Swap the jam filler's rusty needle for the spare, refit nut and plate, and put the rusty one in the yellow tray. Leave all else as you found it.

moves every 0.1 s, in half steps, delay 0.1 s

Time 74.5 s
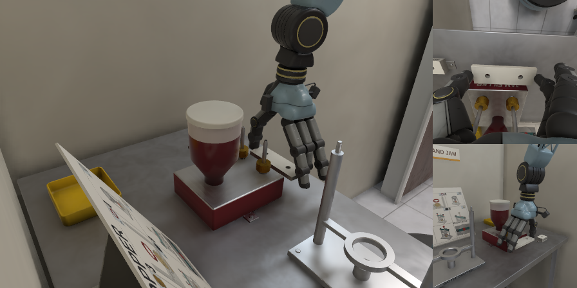C530 R538591415495600495558499419131t500420676i530604672m500574679r470603672e609429441

R479400488
R482400491t500508502i500496502r500495502
R483408492i500495502
R482420494
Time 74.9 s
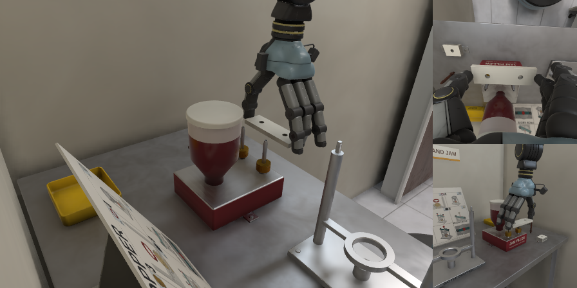C530 R533569413495600495559499419131t500420676i530599674m500574679r470595676e620422441

R483444492
R483468492
R482504491
R481534492
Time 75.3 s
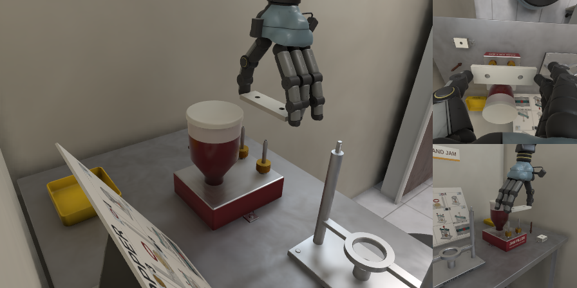C530 R530559411495600495558499419131t500420676i530595676m500574679r470594676e621421440

R481552492
R482554491
R482538491
R485518493
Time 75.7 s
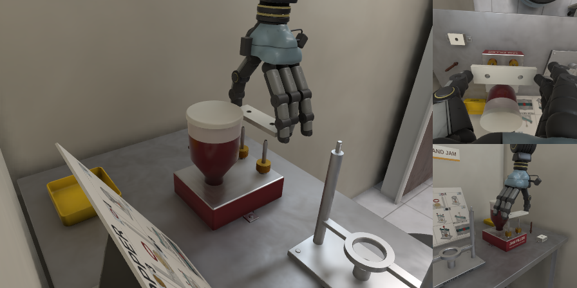C530 R526570410495600495558498419131t500420676i530595676m500574679r470594676e613427439

R492504497
hold
R500498500
hold
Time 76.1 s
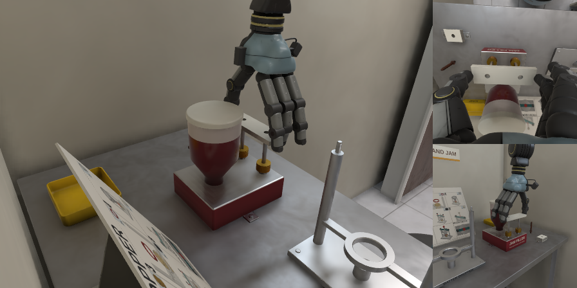C530 R524571409495600495558499419131t500420676i530595676m500574679r470594676e612427439

hold
hold
R502510501499498502500
R502522501
R500530503
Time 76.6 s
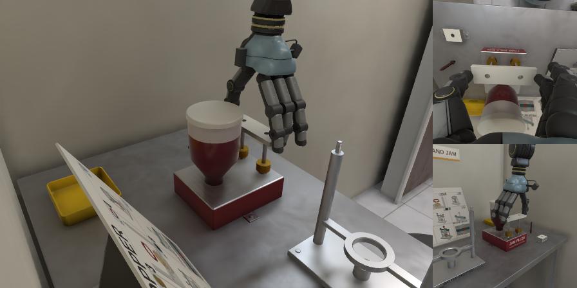C530 R524573409494600494559499419131t500420676i530595676m500574679r470594676e611428440

R500534500
R500534500
R500532500
R502530501
